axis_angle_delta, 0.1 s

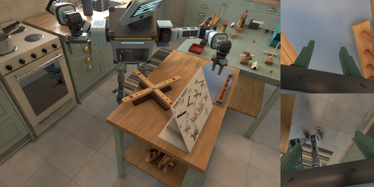R 385 -332 1066, 0 0 -100, 0 -100 0, 110. L 331 622 878, 0 5 -100, 92 38 2, 52. Base. Camera 1442 -34 1661, -74 6 -67, 6 100 3

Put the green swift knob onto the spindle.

right position: 0.0 0.0 0.0
left position: -1.7 5.1 -0.9; rotation: -0.04 -0.04 1.00 8.0
base: 0.0 0.0 0.0
